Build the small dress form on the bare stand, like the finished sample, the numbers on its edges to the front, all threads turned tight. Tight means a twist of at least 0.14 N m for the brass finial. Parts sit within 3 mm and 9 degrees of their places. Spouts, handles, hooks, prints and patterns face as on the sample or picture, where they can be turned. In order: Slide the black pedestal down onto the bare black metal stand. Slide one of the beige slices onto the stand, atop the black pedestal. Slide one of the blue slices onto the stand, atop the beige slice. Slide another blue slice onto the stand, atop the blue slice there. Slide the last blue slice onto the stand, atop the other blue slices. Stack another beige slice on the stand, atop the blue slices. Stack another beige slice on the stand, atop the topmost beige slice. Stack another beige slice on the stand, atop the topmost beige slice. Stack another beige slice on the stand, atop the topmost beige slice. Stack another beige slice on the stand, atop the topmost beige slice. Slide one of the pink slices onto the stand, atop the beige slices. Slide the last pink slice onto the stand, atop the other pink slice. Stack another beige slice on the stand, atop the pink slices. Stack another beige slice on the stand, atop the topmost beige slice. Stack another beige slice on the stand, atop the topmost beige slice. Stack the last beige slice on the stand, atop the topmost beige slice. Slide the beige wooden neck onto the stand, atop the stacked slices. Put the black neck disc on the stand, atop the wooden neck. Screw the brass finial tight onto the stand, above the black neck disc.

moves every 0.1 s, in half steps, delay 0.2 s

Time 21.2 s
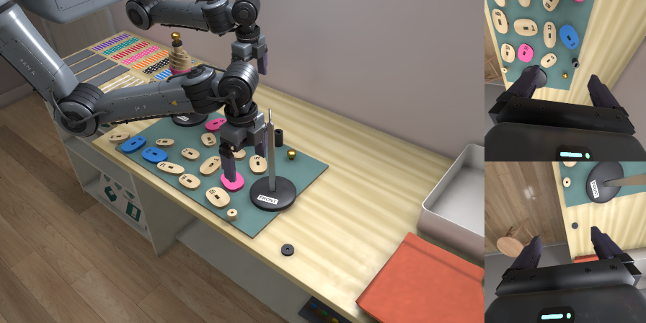C541 R490664437500600500567500575094e402627449 L494666535500600500567500575094e417624578

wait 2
Re501498489
hold
Re504496483
hold
Re507494484
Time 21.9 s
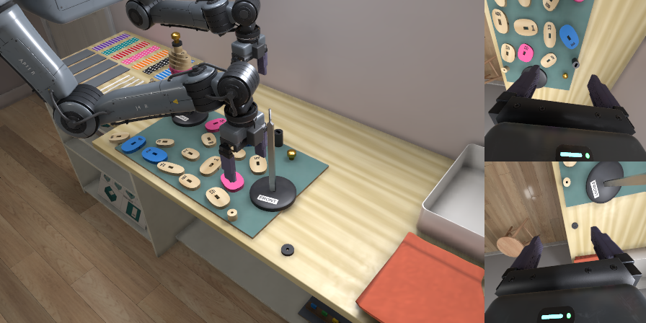C541 R490664437500600500567500574094e402627448 L494666535500600500567500575094e417624578

hold
hold
hold
hold
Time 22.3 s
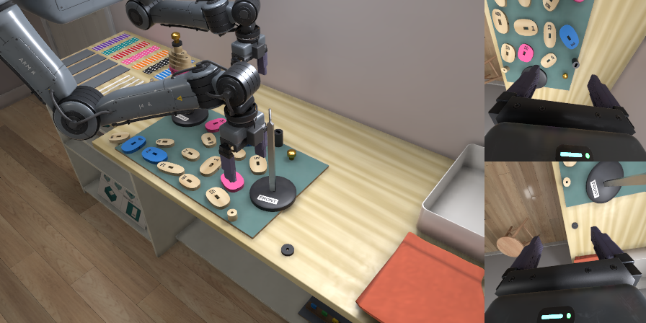C541 R490664437500600500567500574094e404626445 L494666535500600500567500575094e417624578

B501498503
B504494511
B507489520
B511484529
B514479537
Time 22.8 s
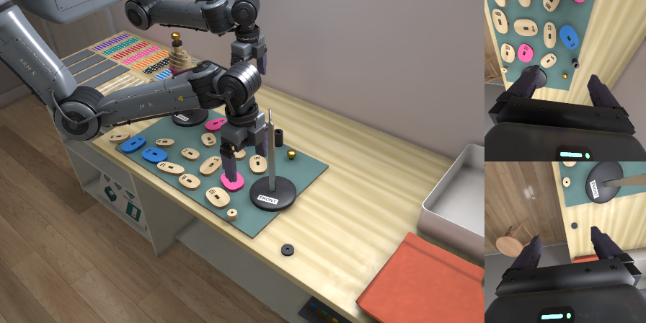C541 R491664437500600500566500575094e404626443 L494666535500600500566500575094e416624577

B517475545
B520471552
B523467559
B526464565
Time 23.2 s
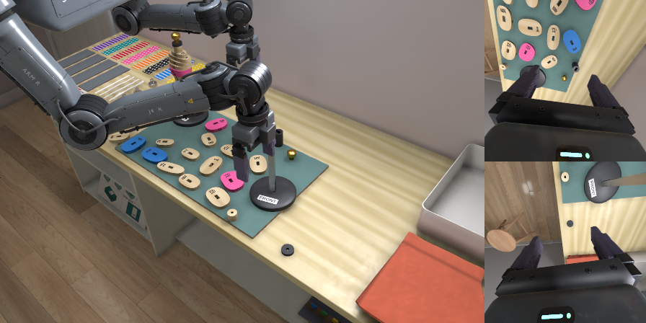C541 R497664437500600500557500582094e410626434 L489666535500600500557500582094e407624567

B528462570
B529460574
B531459577
B532457579
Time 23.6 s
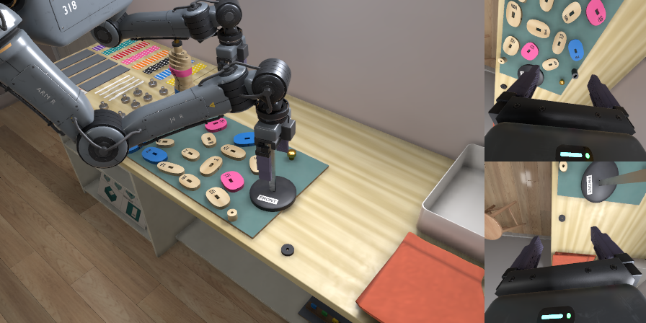C541 R508664438500600500540500592094e424626418 L481666533500600500540500592094e394624549

B532456580
B532456581
B532457580
B531458578
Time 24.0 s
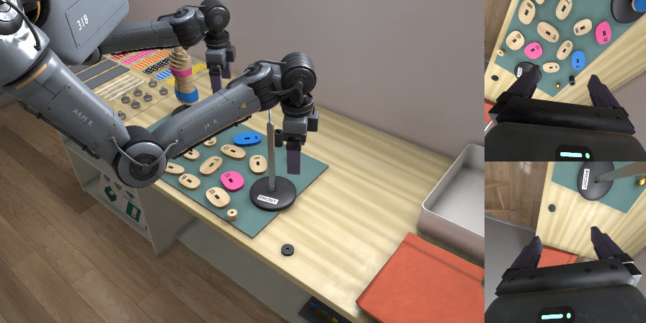C541 R521664443500600500517500599094e444626403 L472666528500600500517500599094e384624523

B530460575
B529461572
B527463567
B524467561
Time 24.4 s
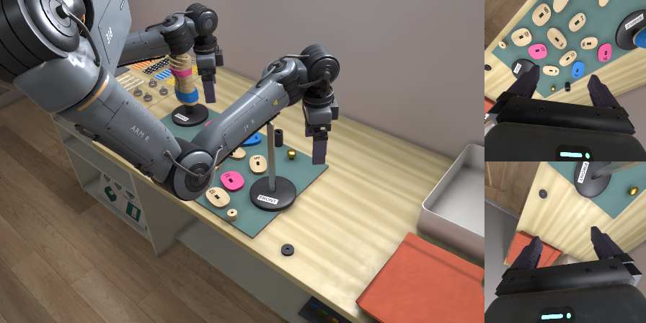C541 R532664450500600500493500600094e467626394 L464666522500600500493500600094e380624495

B521470555
B518473549
B515477541
B512482532
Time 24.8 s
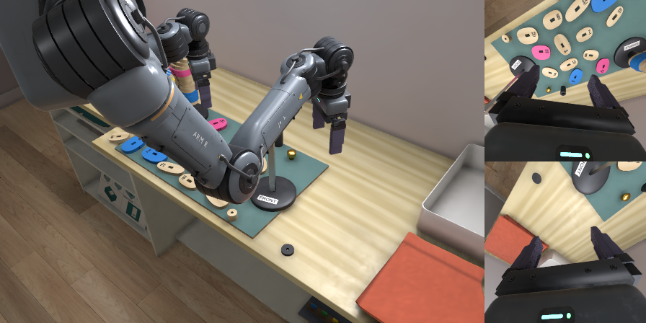C541 R540664459500600500474500596094e486626390 L459666515500600500474500596094e382624473

B509487524
B506492515
B503497507
hold
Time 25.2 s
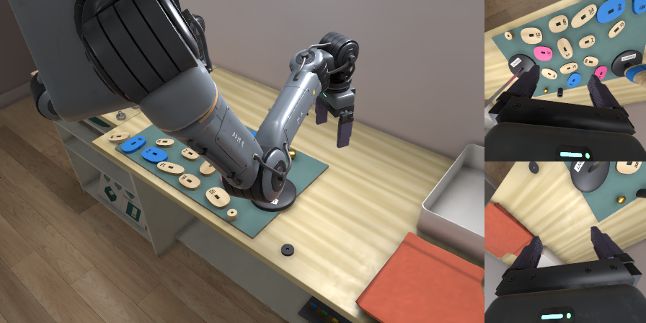C541 R543664463500600500464500593094e497626390 L457666511500600500464500593094e384624462

hold
hold
hold
hold
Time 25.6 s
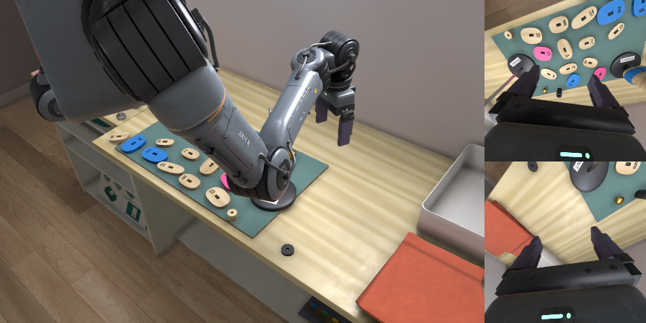C541 R543664464500600500463500593094e498626390 L457666511500600500463500593094e385624461

R504500489502500499500 L515510496498506501500
R511500475502500496500 L532522491496516501500
R519500460502500493500 L554532486494524502500
R524500451504500492500 L568540482494532505500
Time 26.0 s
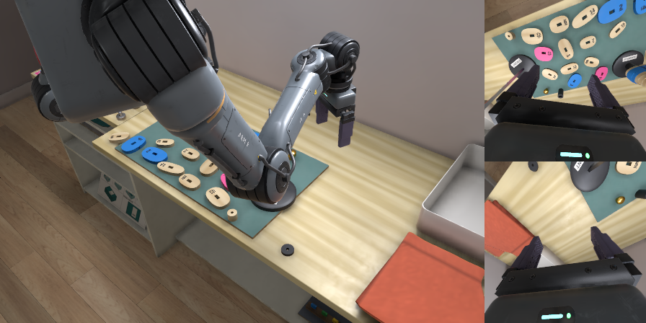C541 R544664463501600501463500593094e498626389 L459668511499600499466501594094e385624461

R526500444504500492500 L570542483495536507500
R526500444502500490500 L565540487497536505500
R525500445504500489500 L562536490498534507500
R525500445504500489500 L559534495499534508500
